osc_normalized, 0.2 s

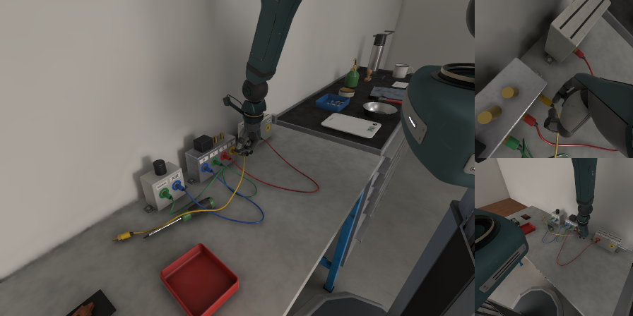R 542 -149 43, 25 55 -80, -21 -77 -60, 6, tips 15 32 106, 18 61 108, 7 45 63. Base. Camera 248 514 504, 35 -76 -54, -91 -41 -2

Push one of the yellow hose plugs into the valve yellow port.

[0.002, 0.002, 0.001, 0.007, 0.001, -0.004, 0.87, 0.006, 0.001, 0.005, 0.001, 0.013, 0.000, 0.000, 0.000, 0.038, 0.000, 0.000, 0.000]
